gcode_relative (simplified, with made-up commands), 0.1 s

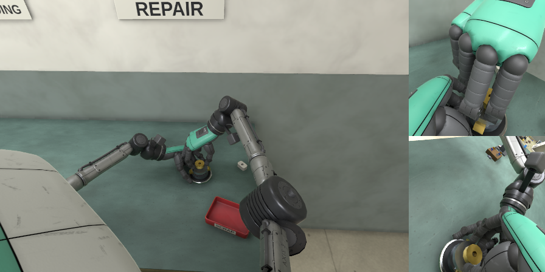R 611 -91 64, 0 -1 -100, -21 98 -1, 29, tips 15 24 124, 24 69 125, 6 68 125, -10 40 63, -21 40 56. L 616 -82 14, -37 -60 -71, -85 52 0, 47, tips 15 -6 124, 15 -91 126, 6 -45 63, -10 -43 56, -22 -42 51. Base. Camera 41 -168 687, 75 8 -66, 8 -100 -2

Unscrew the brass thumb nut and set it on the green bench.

T1 G91 G1 X0.4 Y0.2 Z0.0 A-0.1 B-0.2 C-8.3 S33.6
T1 M100 (thumb) 0.5 -0.9 -0.2
T1 M100 (index) 0.1 1.2 0.0
T1 M100 (middle) 0.0 1.1 0.3
T2 G91 G1 X0.0 Y0.0 Z0.0 A0.0 B0.0 C0.0 S32.0
